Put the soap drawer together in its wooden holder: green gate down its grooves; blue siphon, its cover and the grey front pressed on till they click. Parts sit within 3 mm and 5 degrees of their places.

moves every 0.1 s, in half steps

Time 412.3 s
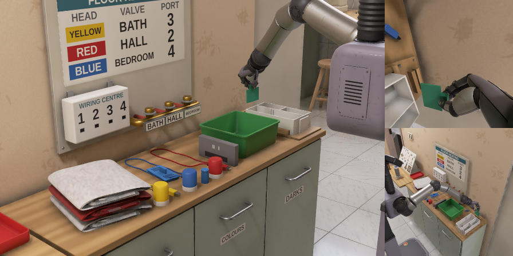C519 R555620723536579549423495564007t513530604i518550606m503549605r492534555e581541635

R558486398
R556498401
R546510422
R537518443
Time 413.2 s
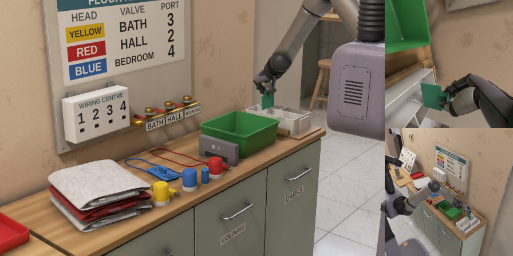C519 R565622706535580550422495563007t513530604i518550606m503549605r492534555e601527639

hold
hold
R498500498
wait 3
R502500498500492502500
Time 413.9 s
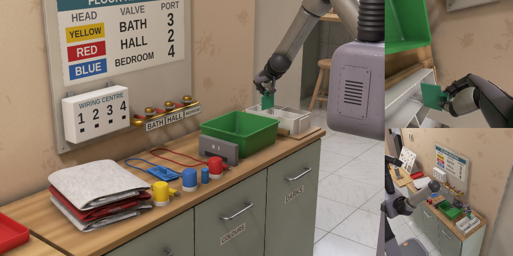C519 R565622706535580550422495563007t513530604i518550606m503549605r492534555e600527639

R502502498499484504500
R504504499499480504500
R505506497501480506500
R503506496501484504500
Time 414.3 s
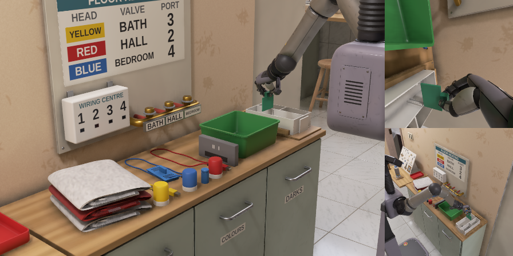C519 R565623706528580553417493555007t513530604i518550606m503549605r492534555e607528642

R500508498
R498508498
R498510498
R498510498
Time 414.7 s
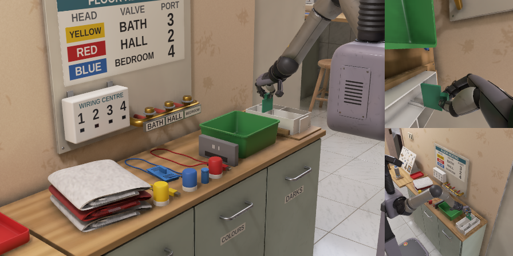C519 R565625706525581554415492552007t513530604i518550606m503549605r492534555e610530644

R500512498
R500518498
R500526498
R500536498
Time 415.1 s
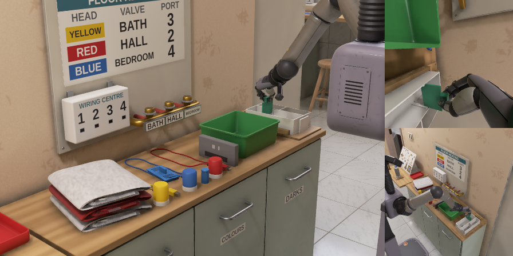C519 R565628706525580554415492552007t513530604i518550606m503549605r492534555e610532645

R500542498
R500542498
R500538498
R500528498
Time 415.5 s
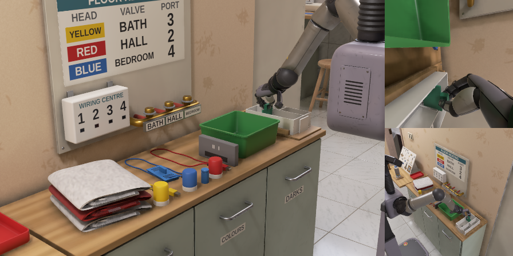C519 R565635706525581554415492552007t513530604i518550606m503549605r492534555e609538648

R500520498
R500510498
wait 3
Rt499501500i500497499m501500500
R500498498t501500500i500499500m500499500
Rt500499500i500501500m500501500
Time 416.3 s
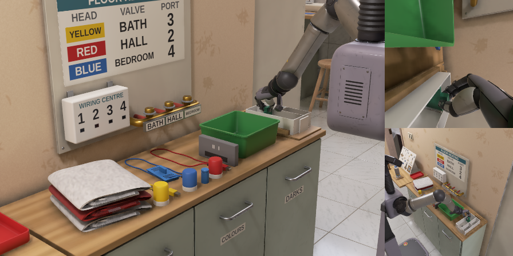C519 R565637706525580554415492552009t513529604i518550606m503550606r492534555e609540649

R498496498t500498500i500503500m499503500
R497484493t500497500i499504500m499504500
R492472485t500492500i500509500m500508500
R481462463t500490500i501510499m501510500e483464477
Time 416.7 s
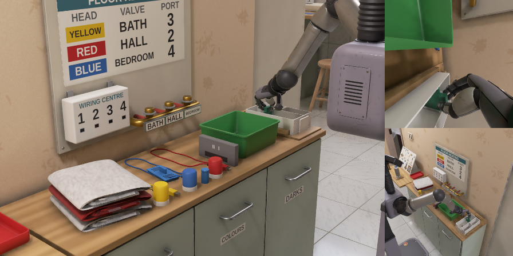C519 R565635705525581553415492552018t513525604i517556606m502554606r492534555e609538649

R469462437i502508499m502508500
R457464408t500495500
R448470389i501501500m502502500
R442476378i501500500e444462453
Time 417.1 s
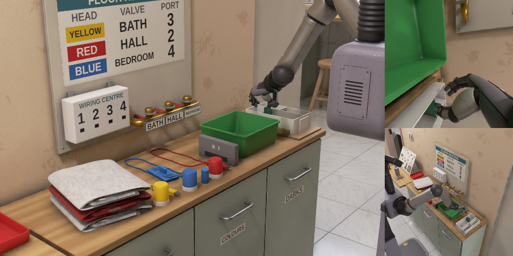C519 R559630693525581554415492552033t513517604i519563605m504562606r492534555e605532643

R440480374e437468450
R439484371
R439486369
R439490369
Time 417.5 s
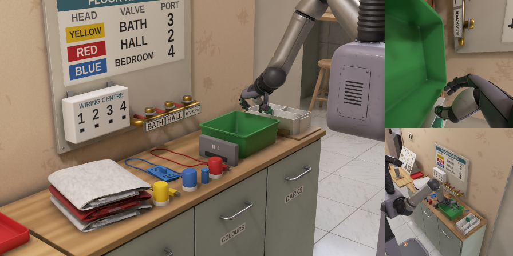C519 R549627673525580554415492552034t513516604i520563605m505563606r492534555e595527635

R439492369
R439494369
R439496369
R439498369496502501500
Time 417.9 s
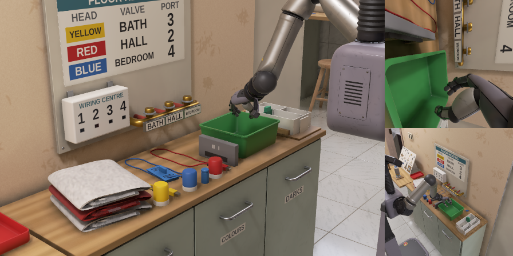C519 R539626653525580554415492552034t513516604i520563605m505563606r492534555e584526626

R439500369491502503500
R439500371487504506500
R439502371485504508500
R439504371482506509500
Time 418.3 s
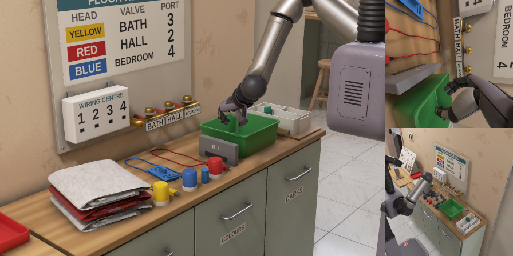C519 R529626632524584549416493554034t513516604i520563605m505563606r492534555e575527618

R439508373480506511500e459524463
R440510374476508512500e460530468
R440514375474508512500e462534470
R442518378472508514500e462538470
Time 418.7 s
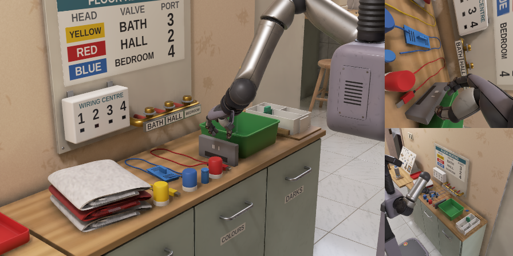C519 R519628612521590538419494558034t513516604i520563605m505563606r492534555e569532612

R444524380469508516500e462542470
R450532391469510516500e465550480
R457538408469510516500e469562501
R470538435474508514500e476558509
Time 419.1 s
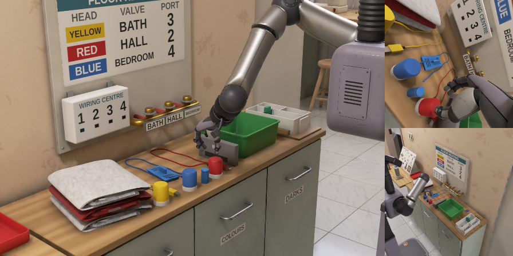C519 R511633594515597522422498563034t513516604i520563605m505563606r492534555e563539608

R480536458480506511500e484546512
R489526478
hold
R499506496498500502500
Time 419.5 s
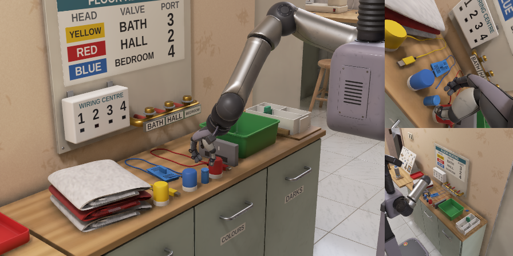C519 R508638588511599513424500565034t513516604i520563605m505563606r492534555e561545609

hold
hold
hold
hold
R500510500
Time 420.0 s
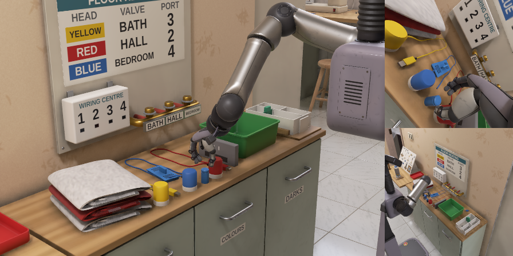C519 R508638588510599512424500565034t513516604i520563605m505563606r492534555e561546610

R500520500
R500530500e493530507
R500534502e494542515
R502532502e495540517
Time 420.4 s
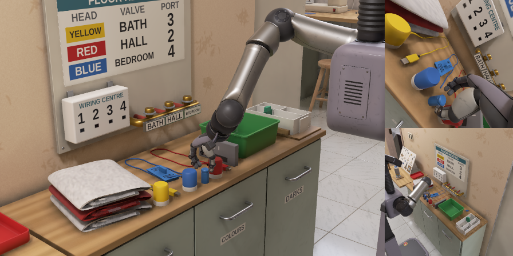C519 R508643588510599512424500565034t513516604i520563605m505563606r492534555e560549610

R502526502
hold
R500508498
hold
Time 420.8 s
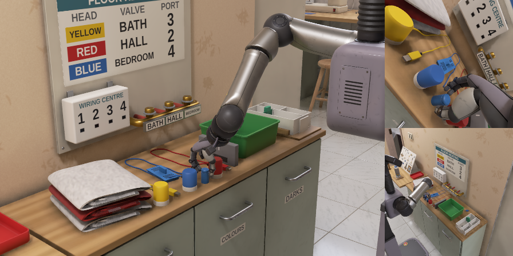C519 R508646588510599512424500565034t513516604i520563605m505563606r492534555e559553611

hold
hold
Rt500503500i500496500m500495499
Rt500504500i500495500
Rt500504500i500495500m500495500
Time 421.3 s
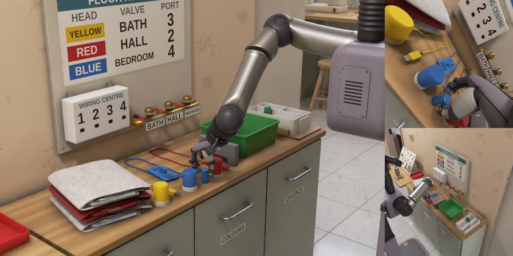C519 R508646588510599512424500565027t513519604i520559605m505559605r492534555e559553611

Rt500504500i500495500m500496500
Ri500495500m500496500
Rt499503500i500495500m500495500
Rt499503500i500495500m500496500
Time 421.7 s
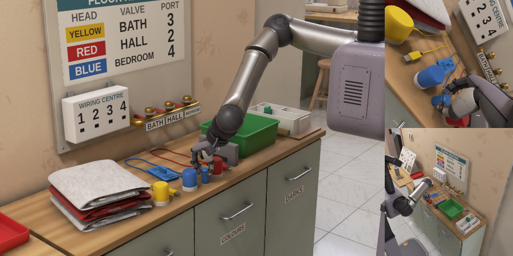C519 R508646588510599512424500565018t513522604i520553605m505554605r492534555e559553611

Rt500504500i500495500m500495500
Rt500499500i500495500m500501500
Ri500494500
Rt500504499i500499499m500497499
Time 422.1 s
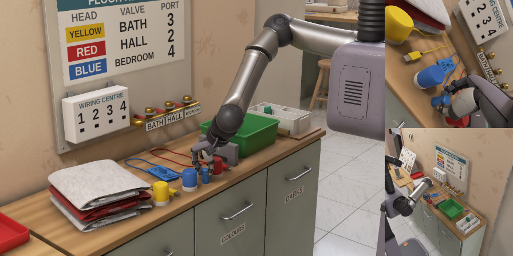C519 R508646588510599512424500565017t512521604i520548606m505554605r492534555e559553611

Rt501510498i499498499m500494499r500500498
R502496500i499500499m500495499
R502482500i499498499r500500497
R504464503t501508498i500497499m500495498
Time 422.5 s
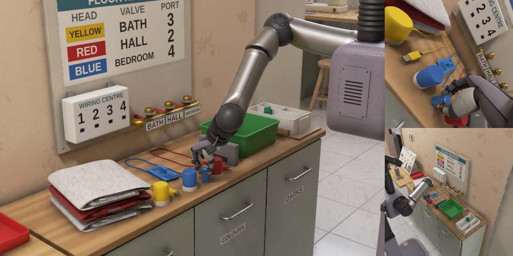C519 R508645589510599512424500565014t513524604i519549605m505553606r492534553e559553611

R508436511r500500498
R519414523t500508498r500500498
R533398546t500509498r500500498e555424551
R549394564r500500498e575420566
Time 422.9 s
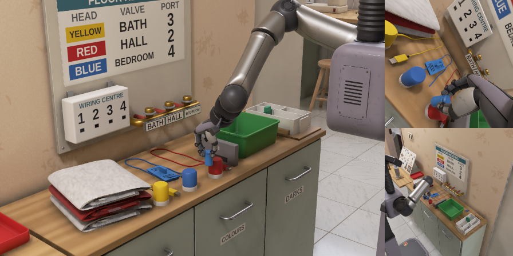C519 R511632593510599512424500565014t513524604i520549605m505553606r492534550e564543615

R560402584t500510497i499496498m499494497r500500498e591424577
R568414595t500511497m499493497r500501498e603430579
R575428605e613442578
R580438609e622454575
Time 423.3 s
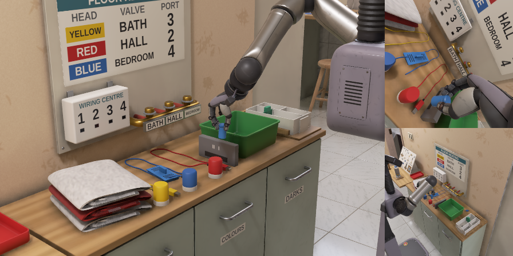C519 R522618609510599512424499565013t513524604i520548605m505552605r492535548e579532628

R584450612r499501499e631466573
R585458616e637478568
R585466618e642492562
R585472618
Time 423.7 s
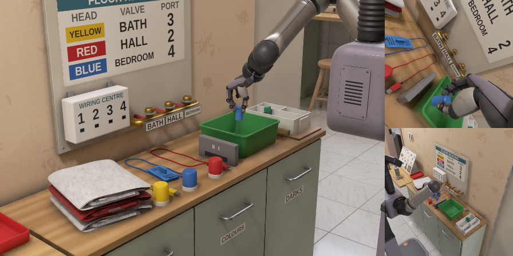C519 R535611627510599512424500565013t513524604i520548605m505552605r491535547e601528639

R587480619
R587484619
R587490619
R587494619e644556522
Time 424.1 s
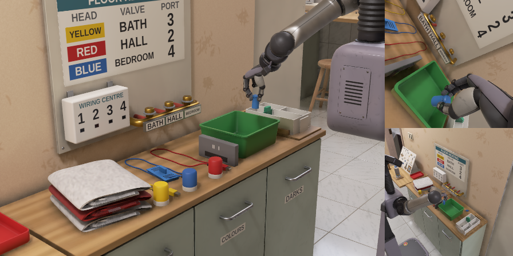C519 R549609647510599512424500565013t513524604i520548605m505552605r491535547e625531646

R587500621
R587504621
R585508620e625604501
R583512618e616638498
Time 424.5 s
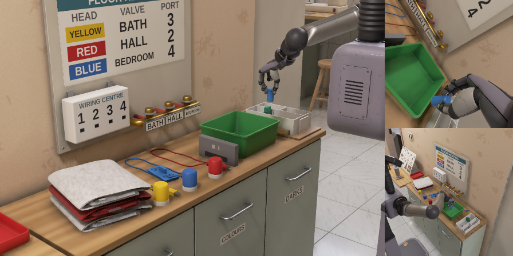C519 R563609667510599512424500565013t513524604i520548605m505552605r491535547e647543647

R583520618e602664491
R585526616
R587534617t499511497i499497500r500501499
R585540616e542596474
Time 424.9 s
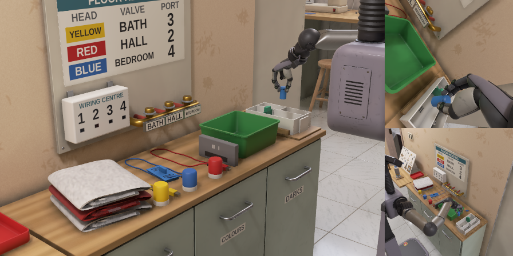C519 R576613686509599512424500565013t513524604i520549605m505552605r491536547e661568645

R582552612
R575562605
R560572582
R542576557
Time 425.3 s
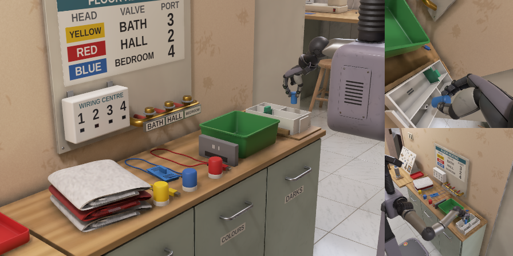C519 R588624701510599512424500565013t512524604i520549606m505552606r491536546e665575643

R523572532
R510558514
R503538505
R500520500
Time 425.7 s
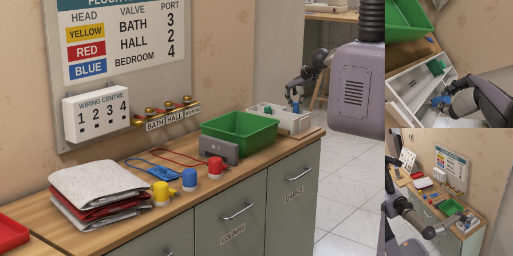C519 R590633704510599512424500565013t512524604i520549606m505552606r491536546e664574643

Ri500497498m500492496
hold
hold
hold
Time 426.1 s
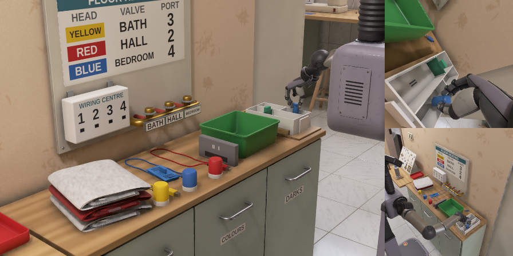C519 R590633704510599512424500565013t512524604i520548604m505552605r491536546e664574643

R496504497502500500500
R493508495502500502500
R493510495
R494510497
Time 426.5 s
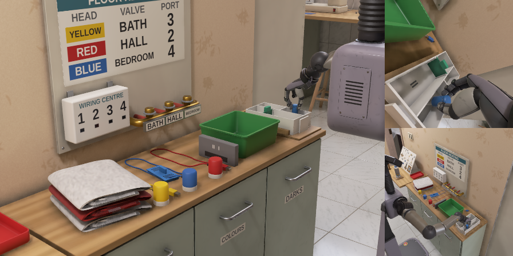C519 R589635704509599513424499565013t512524604i520548604m505552605r491536546e664573644

R498512498
R500512500
R500514498
R498514498
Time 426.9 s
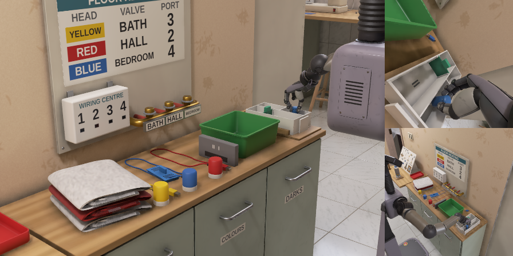C519 R589637704509599513424499565013t512524604i520548604m505552605r491536546e663572644

R498516498
R498520498
R500522498
R498522498
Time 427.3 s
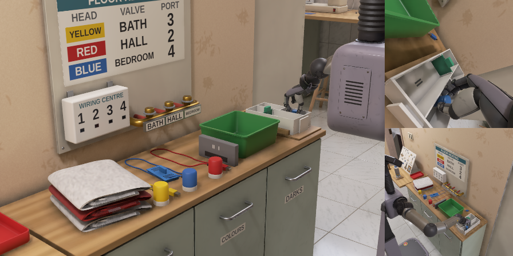C519 R589640704509599513424499565013t512524604i520548604m505552605r491536546e661570645

R498520498
R498518498
hold
hold
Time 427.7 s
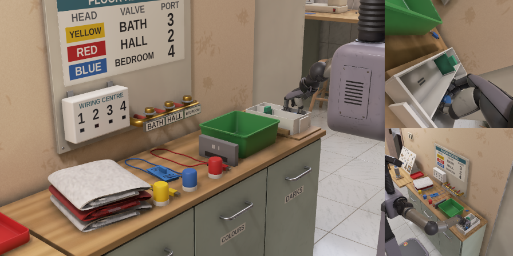C519 R589643704509599513424498565013t512524604i520548604m505552605r491536546e659567647

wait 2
R500500500t500508498i499499500m500494498
Rt500503499i500499500m500498499
Rt500499500i500501500m500501500
R500498498t500498500i500502500m500502500
R500492498t500497500i500504500m500503500
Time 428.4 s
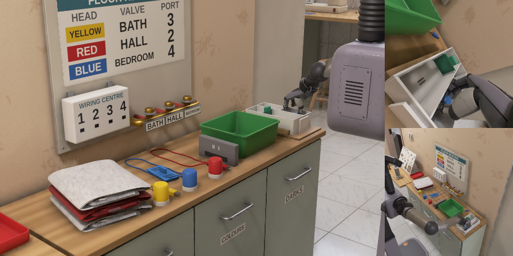C519 R589643704509599513424499565016t512522604i520549605m505554605r491536546e659567647

R498484498t500496500i500505500m500504500
R498474500i500507500m500504500r500499504
R498470502498500502500t500499500i500506500r501497505
R495472507491500507500r501498506
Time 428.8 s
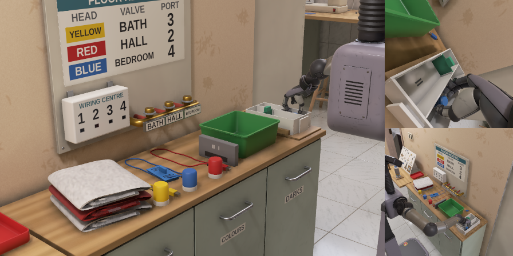C519 R589640704509599513424498565026t512519604i520557605m505558605r491535550e661569645

R492478513484500510500i500502500m501501500r500499505
R489486519482500513500
R489494519482500513500r500500502
R492500515486502512500
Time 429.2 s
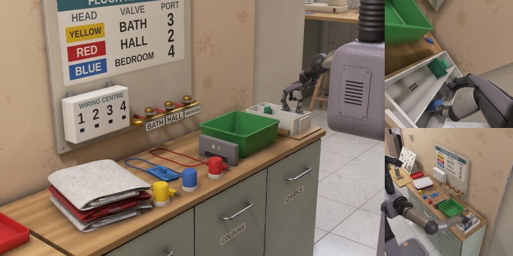C519 R588638706503600504424500565027t512519604i520558605m506559605r491534555e658566647

R495506509t501500500r500500501
R495510503
R498516498
R498518498
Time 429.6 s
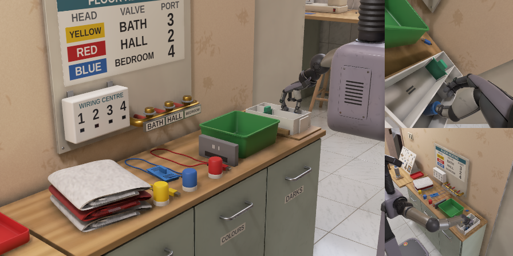C519 R587638708499600500425499566027t513519604i520558605m506558605r491534555e656563648

R500522498i500501501
R502524498
R502524498m500502501
Rt500502501
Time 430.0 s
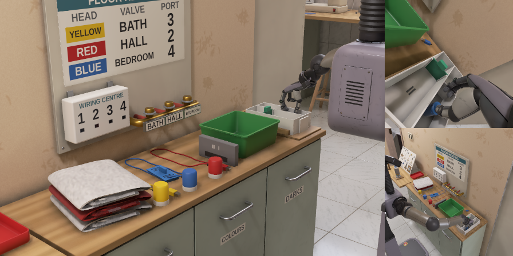C519 R586639708499600501425498566028t512518604i520560606m505557604r491534555e655563649

Rm500503502
R502524498m500504502
Rt501502500
hold
Rt501503500m500505501
R502518498i500498500m500501500
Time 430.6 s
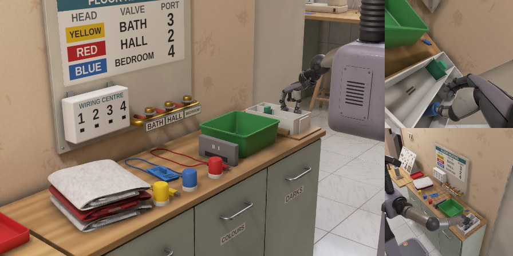C519 R586638708499600501425498566027t512518605i520559606m505557605r491534555e654563649

R502506498t501507499i500496499m500498499r500500499
R502492498498498498500t501511498i499494499m500496499r500500497
R502478498t501513497i499495499m500495499
R492464487502492498500t501509498i500496499m500495499r500500498
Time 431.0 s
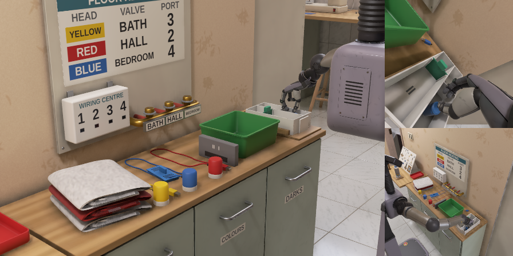C519 R587638708500600500424500565014t513528603i519554605m505554604r491534553e656564648

R472454469508482499500t500506498i500497499m500496499r500500498
R450458446510472500500t500503499i500497499r500500498
R428464426512466500500t499492503i501503502m500503502r500500503
R413472410512464500500i501504502r500500504
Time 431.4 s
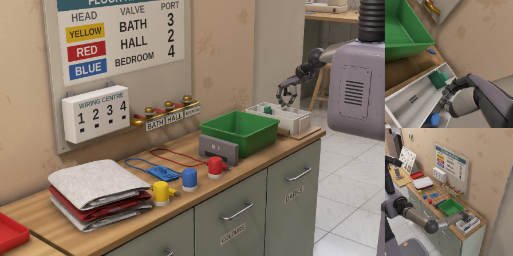C519 R581632702500600504417497556008t513531602i520552604m505552604r492534552e658565647

R402476400514464500500
R399480395512464500500i500501500
R397486393512464500500t500499500
R397490391510466500500
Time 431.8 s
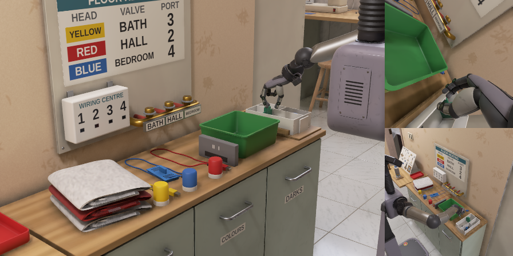C519 R565628686499599512408494538018t512524605i520555606m505555605r491534555e652557649

R397492391510468500500
R397494393510468500500
R397494393510468502500
R397496393510468502500
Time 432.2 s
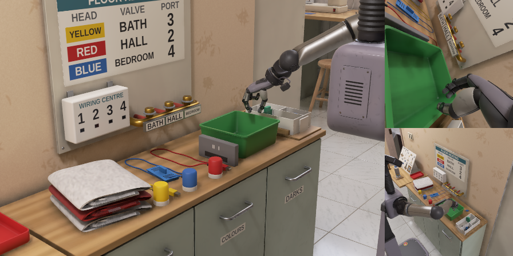C519 R549627670497598518402493521018t512524605i520555606m505555605r491534555e638550652

R397498393510468502500
R399500393510470500500
R399500393510470500500
R399500393510470500500
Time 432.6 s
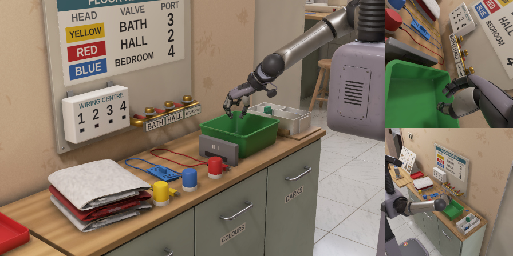C519 R532627654494597522400493504018t512524605i520555606m505555605r491534555e622548653

R399502393510468502500
R399504393510468502500
R399506393510468502500
R399508395510468502500
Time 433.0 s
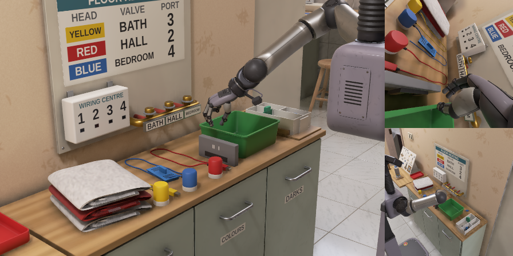C519 R516627637489596526401493486018t512524605i520555606m505555605r491534555e603547650

R399510395512468500500
R399512393512468500500
R399514393512468500500
R401518394512466502500
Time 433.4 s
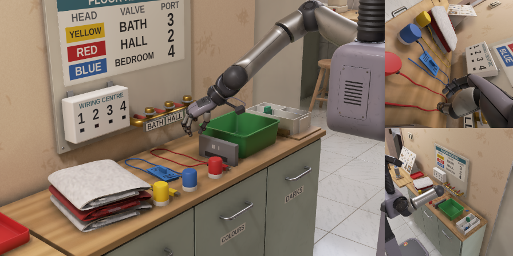C519 R499629621485594530405495469018t512524605i520555606m505555605r491534555e585548642

R403524396512464502500
R408530403512464502500
R418536415512466500500
R437538434512470500500
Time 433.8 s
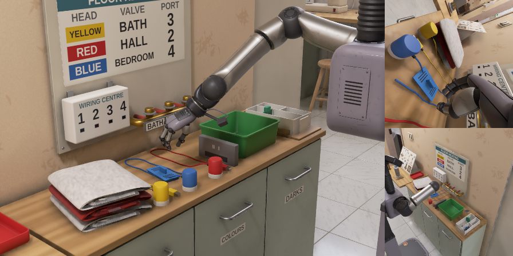C519 R484634606479592533413498451018t512524605i520555606m505555605r491534555e569551628

R459534453510474502500
R476528474506482501500
R490516488
R497508495
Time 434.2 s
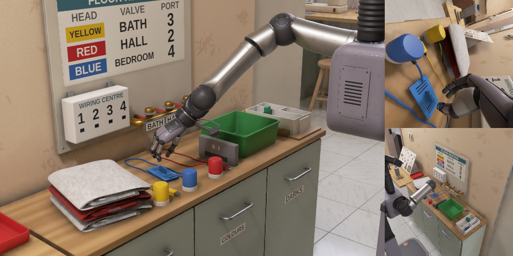C519 R479639600475591534419500441018t512524605i520555606m505555605r491534555e563554620

hold
hold
hold
R500512500
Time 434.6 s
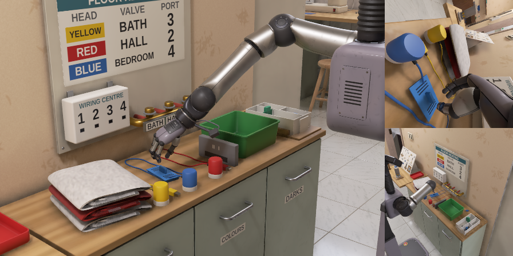C519 R478640600475591534420500440018t512524605i520555606m505555605r491534555e563554620

R500524500
R500536500
R500540500
R502538498500498502500
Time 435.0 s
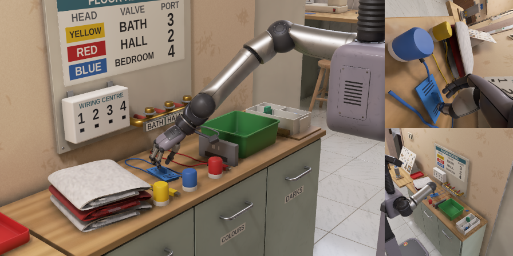C519 R478645600475591534420500440018t512524605i520555606m505555605r491534555e563559621

R502532498
R502520498
hold
hold
